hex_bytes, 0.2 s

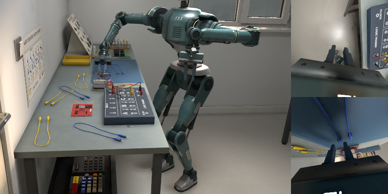R -268 599 1960, -1 70 -71, 100 -1 -2, 26. L 228 443 1421, -4 99 -15, -95 1 30, 26. Base. Camera 628, 1 36 93, 100 -4 0

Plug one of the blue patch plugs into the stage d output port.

832808829800800800C43800800800800800800C44800800800
